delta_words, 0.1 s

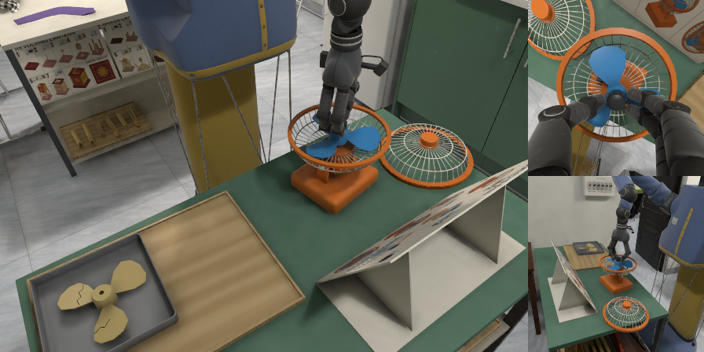R 139 553 734, 1 100 0, -49 0 -87, 34, tips 0 -29 176, 15 28 178, -15 28 178. Camera 755, -4 70 71, 100 5 0

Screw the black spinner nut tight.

R left 1 up 1 away 1 ccw 25 open 1t500501500i500501499m500500500
